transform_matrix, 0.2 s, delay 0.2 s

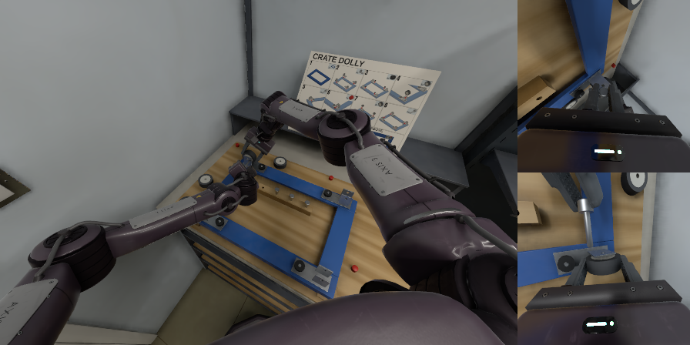R 715 -200 82, 19 40 -90, 69 60 41, 59. L 632 -145 105, 86 -19 -48, 51 44 74, 16. Base. Camera 133 -29 642, 63 -23 -74, -34 -94 0
right matrix: -0.701 0.687 0.189 0.715 0.695 0.601 0.395 -0.200 0.158 0.408 -0.899 0.082; gripper: 0.059
left matrix: -0.067 0.511 0.857 0.632 0.876 0.441 -0.195 -0.145 -0.478 0.737 -0.478 0.105; gripper: 0.016
base: 0.000 0.000 0.000

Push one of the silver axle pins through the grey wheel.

right gripper: 0.049
left matrix: -0.070 0.503 0.862 0.644 0.875 0.446 -0.189 -0.141 -0.479 0.741 -0.471 0.094; gripper: 0.000
